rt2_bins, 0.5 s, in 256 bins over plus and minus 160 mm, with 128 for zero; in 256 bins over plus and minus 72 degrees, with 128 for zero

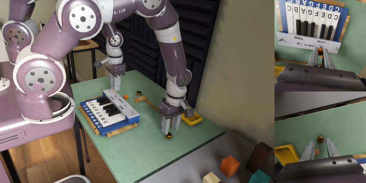R 455 -259 46, 0 0 -100, -100 0 0, 40. L 375 41 99, 0 -1 -100, 1 100 -1, 19. Base. Camera 16 -668 541, 48 71 -50, 84 -54 5

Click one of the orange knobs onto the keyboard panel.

0 127 128 104 128 128 128 146 128 128 105 124 128 128 255 128 128 128
